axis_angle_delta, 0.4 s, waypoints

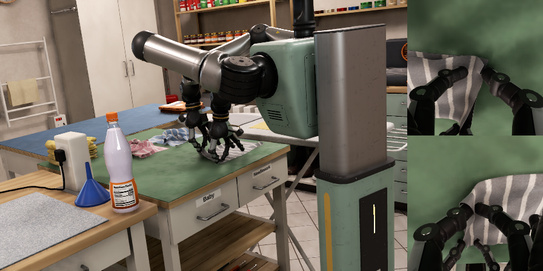R 521 118 901, -11 -3 -99, 26 -96 0, 0, tips 0 -10 146, 23 86 142, 0 6 146, -23 78 145. L 407 108 879, 14 4 -99, -25 97 0, 16, tips 0 17 145, 23 -103 129, 0 -16 146, -23 -102 130. Base. Camera -897 941 1347, 84 -50 -24, -53 -84 -10

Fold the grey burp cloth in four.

right position: 0.0 0.1 0.0; rotation: -0.03 -0.99 -0.13 0.8; thumb: 0.0 1.3 -0.6; middle: 0.0 -1.7 -0.8; ring: 0.0 0.0 0.0
left position: 0.0 0.1 -0.4; rotation: 0.72 0.69 -0.04 0.3; gripper: 0.0; thumb: 0.0 -0.7 0.0; index: 0.0 0.0 0.0; middle: 0.0 0.6 0.0; ring: 0.0 0.1 0.0
base: 0.0 0.0 0.0
